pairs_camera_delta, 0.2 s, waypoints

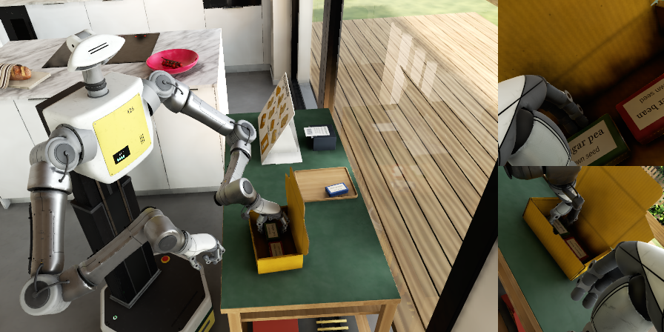R -133 295 1225, 5 79 62, 85 -36 38, 35, tips 14 25 134, 25 76 136, 6 76 135, -11 43 71. L 88 243 1507, 5 79 62, -99 12 -8, 61, tips 12 -12 134, 25 -89 136, 7 -89 136, -11 -44 71. Base. Camera 1967, -5 -79 -61

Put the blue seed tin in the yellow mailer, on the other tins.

R: position x=+0 y=+0 z=+0 grip=+1 thumb thumb_x=+0 thumb_y=+0 thumb_z=+0 index index_x=+0 index_y=+1 index_z=+0 ring ring_x=+0 ring_y=+0 ring_z=-1 | L: position x=-1 y=-18 z=-15 grip=+1 thumb thumb_x=+0 thumb_y=+1 thumb_z=+0 index index_x=+0 index_y=+0 index_z=+0 middle middle_x=+0 middle_y=+0 middle_z=+0 ring ring_x=+0 ring_y=+1 ring_z=+1 | base forward=+0 left=+0 turn_left=+0.0
